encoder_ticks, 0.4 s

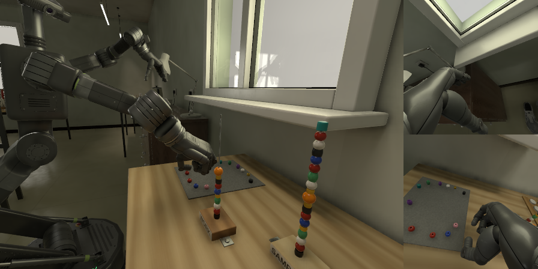R joints 69 24 93 95 -25 -106 -66, 305 -651 87, 19 25 -95, 81 -59 0, 14, tips 18 26 106, 17 68 108, 7 43 74, -10 40 66, -22 40 58. L joints 116 3 -80 82 73 -97 77, 497 -86 362, 0 0 -100, -100 0 0, 96, tips 15 12 123, 21 -106 124, 4 -106 125, -13 -107 122, -28 -104 102. Torso joints 242. Camera -2 -1010 315, 65 72 -25, 74 -67 2
2832,2317,3111,3128,1758,844,1297,14,18,26,106,17,68,108,7,43,74,-10,40,66,-22,40,58,3373,2082,1137,2982,2883,949,2922,96,15,12,123,21,-106,124,4,-106,125,-13,-107,122,-28,-104,102,242

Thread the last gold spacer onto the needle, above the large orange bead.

2862,2250,3083,3008,1748,1006,1396,14,18,26,106,17,68,108,7,44,74,-10,40,66,-21,39,60,3373,2082,1137,2983,2883,949,2923,96,15,12,123,21,-106,124,4,-106,125,-13,-107,122,-28,-104,102,243
